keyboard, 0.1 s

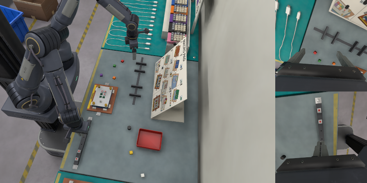R -265 1028 384, 0 100 0, -99 0 16, 3. L -9 985 920, 1 100 0, 18 0 -98, 110. Base. Camera 1912, 2 85 53, 100 -2 0

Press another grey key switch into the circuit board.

R> d7 r1 w23 x3
